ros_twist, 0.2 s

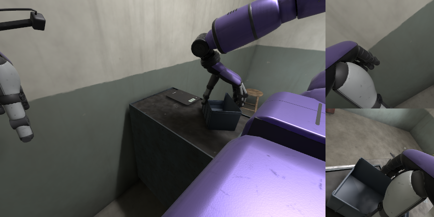R 411 -802 116, -1 0 -100, -74 -67 0, 149, tips 27 -6 219, 37 168 220, 7 168 219, -22 168 213, -48 166 187. L 664 -4 256, 0 0 -100, -100 0 0, 168, tips 26 19 216, 37 -182 218, 7 -183 219, -22 -184 213, -49 -181 180. Camera 126 -63 497, 61 -60 -51, -69 -72 1

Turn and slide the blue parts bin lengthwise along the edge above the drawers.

right_twist: {linear: {x: 0.013, y: -0.036, z: -0.001}, angular: {x: 0.02, y: -0.02, z: 0.67}}
right_gripper: {position: 0.134}
right_thumb: {thumb_x: 0.000, thumb_y: 0.000, thumb_z: 0.000}
right_index: {index_x: 0.000, index_y: 0.000, index_z: 0.000}
right_middle: {middle_x: 0.000, middle_y: 0.000, middle_z: 0.000}
right_ring: {ring_x: 0.000, ring_y: 0.000, ring_z: 0.000}
right_little: {little_x: 0.000, little_y: 0.000, little_z: 0.000}
left_twist: {linear: {x: 0.000, y: 0.000, z: 0.000}, angular: {x: 0.00, y: 0.00, z: 0.00}}
left_gripper: {position: 0.168}
left_thumb: {thumb_x: 0.000, thumb_y: 0.000, thumb_z: 0.000}
left_index: {index_x: 0.000, index_y: 0.000, index_z: 0.000}
left_middle: {middle_x: 0.000, middle_y: 0.000, middle_z: 0.000}
left_ring: {ring_x: 0.000, ring_y: 0.000, ring_z: 0.000}
left_little: {little_x: 0.000, little_y: 0.000, little_z: 0.000}
